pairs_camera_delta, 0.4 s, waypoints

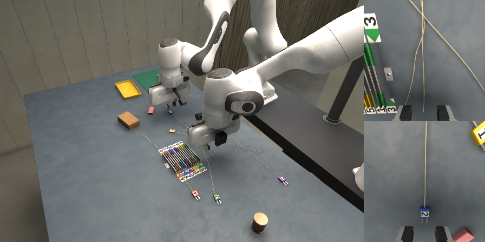R -49 -73 1081, 0 80 61, -82 35 -46, 28. L 110 85 872, 0 80 61, 88 -29 38, 32. Camera 642, 0 -80 -60

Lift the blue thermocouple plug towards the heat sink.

R: position x=+0 y=+26 z=+19 | L: position x=+0 y=+0 z=+0
